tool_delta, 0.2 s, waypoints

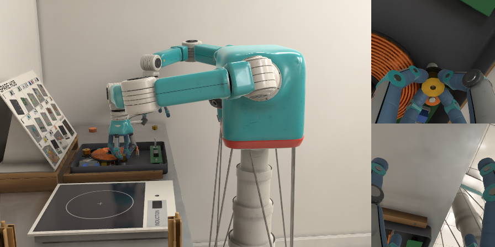R -141 369 1687, 1 100 -1, 92 -1 -39, 126, tips 0 -73 123, 72 0 123, 0 72 123, -72 0 123. L -216 434 1326, 3 100 -1, 97 -3 -24, 20, tips 0 17 123, 17 0 123, 0 -17 123, -17 0 123. Base. Camera 1296, 0 24 97, 100 0 0

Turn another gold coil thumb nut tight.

R500500500i500500500r500500500 L500501499500500512485t500483490i474499484m499526484r523499486
